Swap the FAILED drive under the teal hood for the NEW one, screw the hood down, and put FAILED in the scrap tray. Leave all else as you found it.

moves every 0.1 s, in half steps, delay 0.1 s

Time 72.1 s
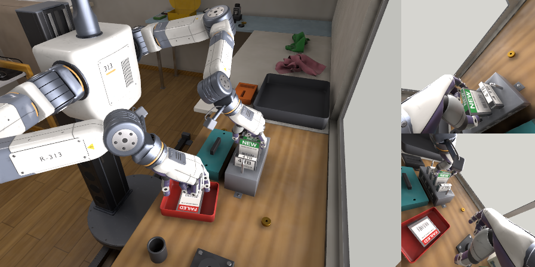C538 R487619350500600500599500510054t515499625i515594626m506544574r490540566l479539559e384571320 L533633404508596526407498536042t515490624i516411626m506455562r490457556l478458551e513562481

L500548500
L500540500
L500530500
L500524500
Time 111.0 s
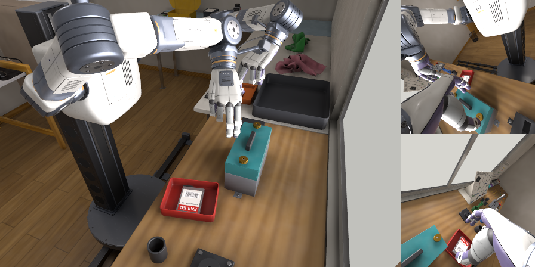C538 R515598386500600500501500400070t515504624i524589625m507589625r490541565l479539559e450535362 L536598438500600500582500557070t515496625i524411626m506411625r490460566l478461559e519570516

hold
hold
R500500500
hold
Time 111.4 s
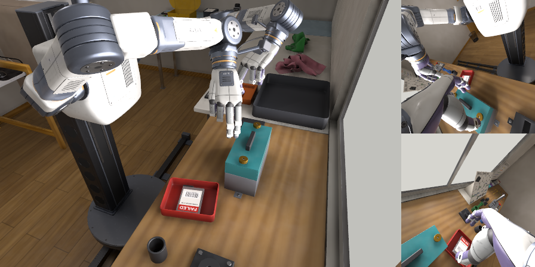C538 R515598386500600500501500400070t515504624i524589625m507589625r490541565l479539559e450535362 L536597438500600500582500557070t515496625i524411626m506411625r490460566l478461559e519570516

hold
hold
hold
hold
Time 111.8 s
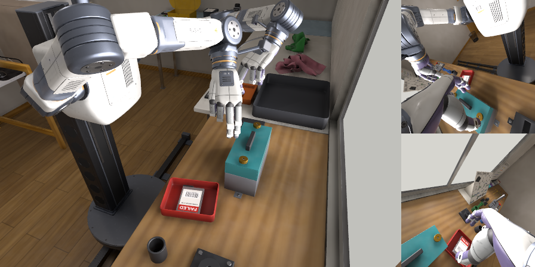C538 R515598386500600500501500400070t515504624i524589625m507589625r490541565l479539559e450535362 L536598438500600500582500557070t515496625i524411626m506411625r490460566l478461559e519571516

hold
hold
hold
hold
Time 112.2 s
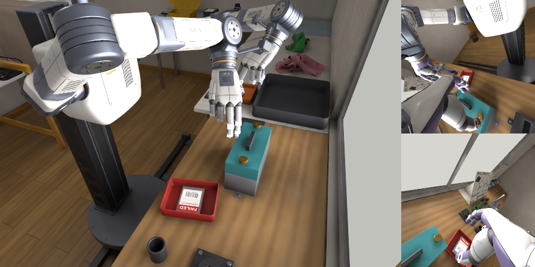C538 R515598386500600500501500400070t515504624i524589625m507589625r490541565l479539559e450535362 L536598438500600500582500557070t515496625i524411626m506411625r490460566l478461559e519571516

done
